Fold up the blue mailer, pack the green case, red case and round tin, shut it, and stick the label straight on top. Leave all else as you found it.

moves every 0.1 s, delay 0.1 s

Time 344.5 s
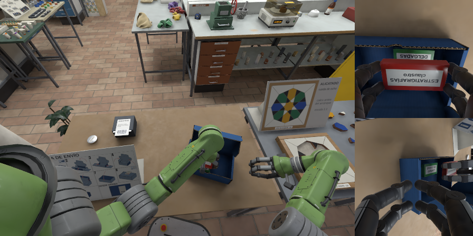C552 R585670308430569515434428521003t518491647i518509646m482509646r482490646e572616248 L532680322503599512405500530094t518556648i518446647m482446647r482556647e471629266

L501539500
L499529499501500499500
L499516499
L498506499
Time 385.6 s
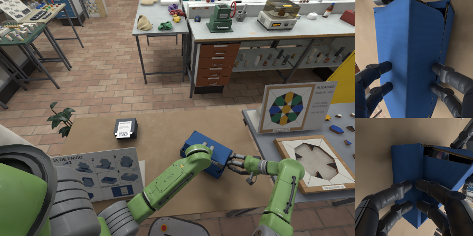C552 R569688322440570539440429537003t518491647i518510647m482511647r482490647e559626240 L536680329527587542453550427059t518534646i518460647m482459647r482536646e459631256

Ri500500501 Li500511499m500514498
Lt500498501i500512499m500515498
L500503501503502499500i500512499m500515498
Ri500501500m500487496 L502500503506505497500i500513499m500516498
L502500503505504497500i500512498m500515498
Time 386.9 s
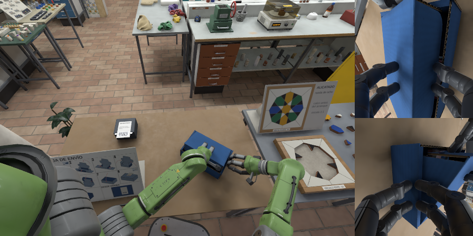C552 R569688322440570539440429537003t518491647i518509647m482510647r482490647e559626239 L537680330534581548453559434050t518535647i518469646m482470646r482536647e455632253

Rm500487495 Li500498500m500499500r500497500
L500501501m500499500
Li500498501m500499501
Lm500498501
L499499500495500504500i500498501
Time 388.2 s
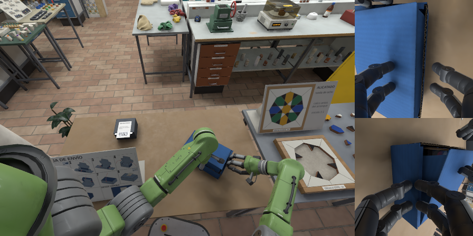C552 R569688322440570539440429537002t518491647i518509647m482510646r482490647e559626239 L533680325508599511443514419055t518535646i518464646m482464646r482535647e471624267

L498506498485500510500i500503500m500503500
Ri500501500 L498508499487500509500
L498509499490500507500
L499507499493500505500
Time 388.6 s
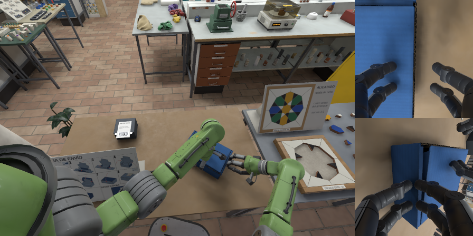C552 R569688322440570539440429537003t518491647i518509647m482510647r482490647e559626239 L532683324495600493443491419052t518535646i518466646m482466646r482535647e479619276

L499506500496500503500
Rm500484495 L500503500498500501500i500499500
Li500498500
hold
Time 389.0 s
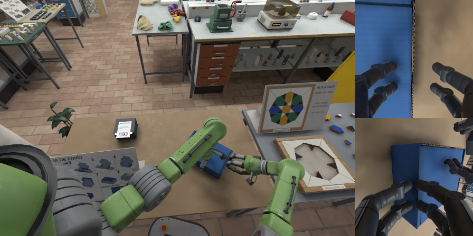C552 R569688322440570539440429537003t518491647i518510647m482510647r482490647e559626239 L532685324492599489443487419053t518535646i518466646m482467646r482535647e481618278

Rm500484494 Li500498500m500499500
Li500498501
Li500498501
Lm500498501
Li500497500m500499500
Lm500499500
Li500497500
Rm500484493
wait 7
Li500499501
hold
hold
hold
Rm500484493
hold
hold
Ri500500501
hold
Li500499500
hold
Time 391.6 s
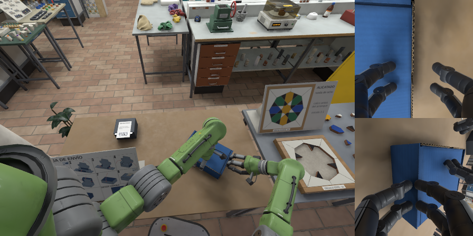C552 R569688322440570539440429537003t518491647i518509647m482510647r482490647e559626239 L532685324492599489443487419054t518535646i518465647m482465647r482535647e481618278

Ri500501500
Rm500483494
hold
Li500499500
Rm500483493
hold
hold
hold
Li500499500
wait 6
Ri500501500
hold
hold
hold
hold
Li500499500
Li500499500
Li500500501
Li500500501
Li500500501
Li500500499
L499501500i500500499
Rm500483492
hold
hold
Rm500483493
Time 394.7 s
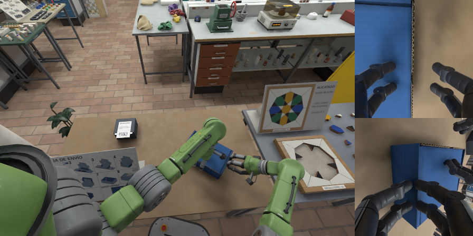C552 R569688322440570539440429537002t518491647i518509646m482509646r482490647e559626239 L532685324492599489443487419054t518535646i518465646m482465646r482535647e481618278

Ri500501501
R498505498 L499497502499500501500t500495500i500505500m500505500r500495500
R498500498 L496490505498501502500t500490500i500510500m500510500r500489500
R499493501498498498500 L490484511497505504500t500489500i500512500m500512500r500489500
R500486506499495497500m500492497 L480482518494511508500t500493498i500511498m500511497r500488497
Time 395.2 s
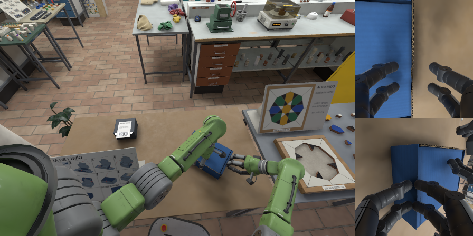C552 R568687321440571538440429538002t518491647i518509647m482501643r482489647e559626239 L530682325490599488442484420041t518528646i518471646m482471647r482528647e482617278

R501480513500492495500m500506503 L470485525490517513500t500499500i500500501m500501500r500499500
R501479517501489494500m500510504 L461490531487522518500t500499500i500502500m500502500r500497500
R501479524501486492500m500509503 L456495534486525521500t500487497i500517495m500517495r500483495
R501478531501482490500 L453496533485527522500t500500501i500501501m500500501r500500501
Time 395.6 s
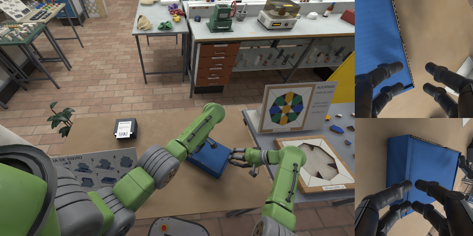C552 R569679329442576529429435527003t518491647i518510647m482506646r482490647e563622247 L514677338461589478428456446024t518521645i518480645m482481645r482519645e490608294

R501479535501479489500m500503501 L453497527485527521500t500502501i500497501m500497501r500504501
R500479536502478488500 L453499519486526521500
R500479535502479488500 L452501512486527522500m500496501
R499479532502480489500 L451502507486527522500
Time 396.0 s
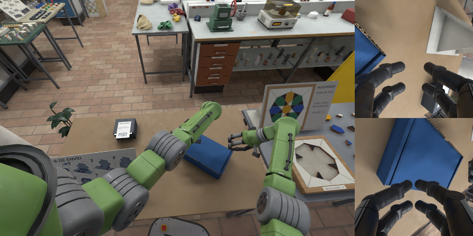C552 R570671341447584515416446504003t518491647i518510647m482509647r482490647e567617260 L496676347432571481432429481028t518522646i518478646m482478646r482522646e493607300

R499482529502482490500 L451503505486527521500e491527487
R499484526502484491500 L450504505485527521500e485530481
R499488519502488493500 L450505504486526521500
R499494509 L450506503488524519500
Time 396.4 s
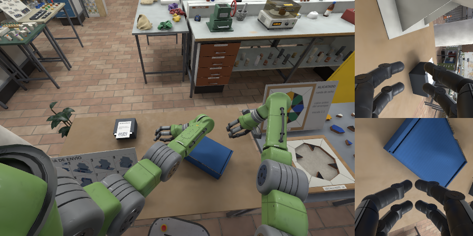C552 R571663354457590503411459479003t518491647i518510647m482509647r482490647e570607279 L473676351409541502460412525029t518522646i518477646m482477646r482522646e486621293

L447509500490520516500
L444512496493513511500
L444515494497507506500
L448515495499504503500
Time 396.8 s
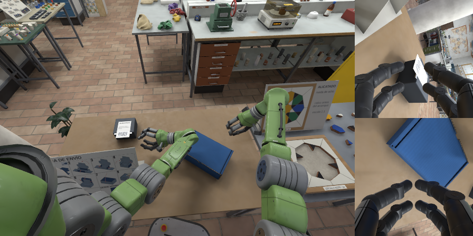C552 R571663355458591504411460478003t518491647i518510647m482509647r482490647e570607280 L450680352405527516481411540029t518522646i518477646m482477646r482522646e473633281

L456514497
L467510498
L479506498
L491503498
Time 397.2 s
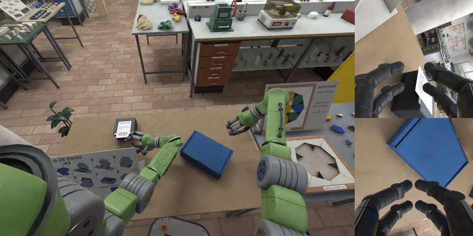C552 R571663355458591504411460478003t518491647i518510647m482509647r482490647e570607280 L436684351405526517482410541029t518522646i518477646m482477646r482522646e467636277

hold
hold
hold
hold
hold
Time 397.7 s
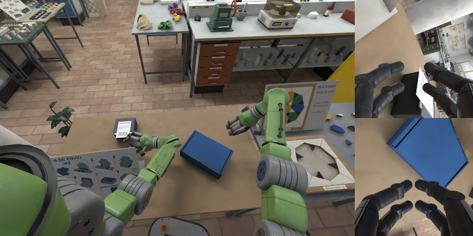C552 R571663355458591504411460478003t518491647i518510647m482509647r482490647e570607280 L435685351405526517483410541029t518522646i518477646m482477646r482522646e466636276

R500499498 L499499499
R500499497
hold
hold
hold
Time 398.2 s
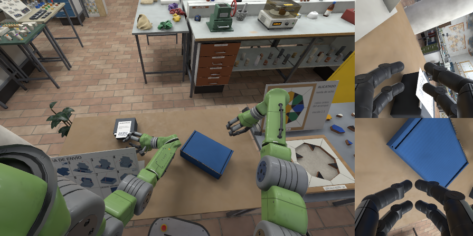C552 R571663354458591504411460478003t518491647i518510647m482509647r482490647e570607279 L435685351405526518483410541029t518522646i518477646m482477646r482522646e466636276

Re500494502 L490502508t500496500i500504500m500505500r500496500e501491511
R499499499 L481504516
L479504517t500496500i500504500m500505500r500496500
L482504514t500496500i500504500m500505500r500496500
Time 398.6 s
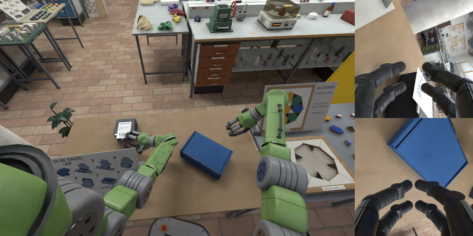C552 R571665354458591504411460478003t518491647i518510647m482509647r482490647e570607279 L429688357405526517483410541022t518519646i518481646m482482647r482519646e466635282

L486501511t500496500i500504500m500505500r500496500
L490499507t500496500i500504500m500505500r500496500
L494499503t500496500i500504500m500505500r500496500
Lt500496500i500504500m500505500r500496500
